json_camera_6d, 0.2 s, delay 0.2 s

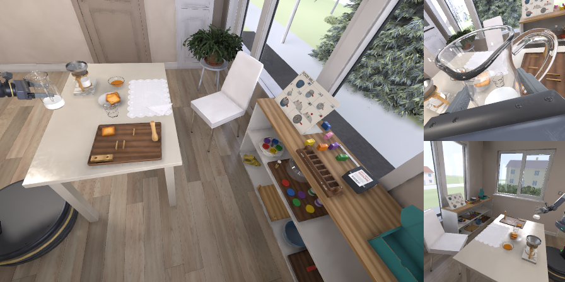R -842 -264 962, 68 -18 71, 64 62 -45, 90. Base. Camera 942, 11 -66 -74
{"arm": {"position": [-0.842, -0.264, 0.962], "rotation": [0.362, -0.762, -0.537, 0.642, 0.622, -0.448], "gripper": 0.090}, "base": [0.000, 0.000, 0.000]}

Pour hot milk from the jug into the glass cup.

{"arm": {"position": [-0.842, -0.265, 0.962], "rotation": [0.360, -0.762, -0.538, 0.642, 0.621, -0.450], "gripper": 0.072}, "base": [-0.001, -0.002, -0.001]}
